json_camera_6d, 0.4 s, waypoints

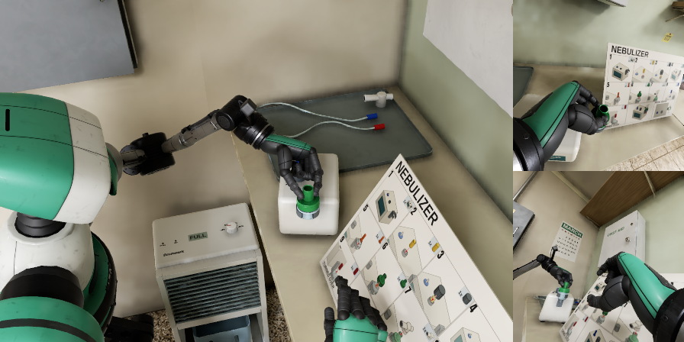R 122 198 809, -5 -41 91, 21 -89 -39, 29, tips 15 17 124, 15 77 125, 6 44 74, -10 40 66, -21 39 60. L 101 41 1041, 23 96 -18, -97 21 -11, 6, tips 18 -33 124, 15 -62 125, 6 -45 63, -11 -43 56, -22 -42 51. Base. Camera 867, -7 -77 -64
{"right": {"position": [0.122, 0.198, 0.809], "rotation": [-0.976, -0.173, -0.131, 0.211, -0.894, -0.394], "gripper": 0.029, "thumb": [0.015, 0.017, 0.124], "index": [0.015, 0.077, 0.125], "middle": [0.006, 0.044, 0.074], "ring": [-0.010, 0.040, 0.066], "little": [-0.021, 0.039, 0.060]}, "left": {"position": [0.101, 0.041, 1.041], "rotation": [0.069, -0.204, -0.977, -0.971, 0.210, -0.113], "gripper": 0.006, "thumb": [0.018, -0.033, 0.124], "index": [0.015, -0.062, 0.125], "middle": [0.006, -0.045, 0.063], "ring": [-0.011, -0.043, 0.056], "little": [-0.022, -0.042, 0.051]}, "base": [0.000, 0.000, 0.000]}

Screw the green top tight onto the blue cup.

{"right": {"position": [0.123, 0.198, 0.809], "rotation": [-0.976, -0.173, -0.132, 0.212, -0.894, -0.394], "gripper": 0.029, "thumb": [0.015, 0.016, 0.124], "index": [0.015, 0.076, 0.125], "middle": [0.006, 0.044, 0.075], "ring": [-0.010, 0.041, 0.066], "little": [-0.021, 0.039, 0.060]}, "left": {"position": [0.102, 0.048, 1.045], "rotation": [-0.129, -0.185, -0.974, -0.991, -0.005, 0.132], "gripper": 0.000, "thumb": [0.015, -0.060, 0.113], "index": [0.020, -0.035, 0.113], "middle": [0.006, -0.045, 0.063], "ring": [-0.011, -0.043, 0.056], "little": [-0.022, -0.042, 0.050]}, "base": [0.000, 0.000, 0.000]}
